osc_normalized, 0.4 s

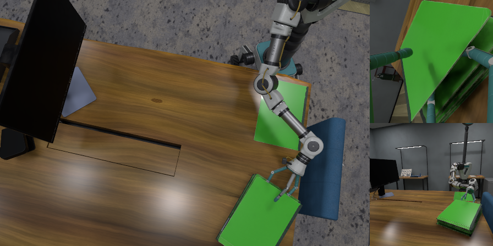R 862 -453 90, 60 -65 -46, -31 34 -89, 76, tips 0 -45 200, 39 23 200, -38 21 199. Base. Camera 746 -871 1418, -24 7 -97, 24 97 1

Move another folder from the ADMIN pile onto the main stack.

[-0.134, 0.153, 0.072, 0.117, 0.106, 0.000, 0.04, 0.000, 0.000, 0.000, -0.009, -0.002, -0.001, 0.001, 0.005, -0.001, 0.000, 0.000, 0.000]
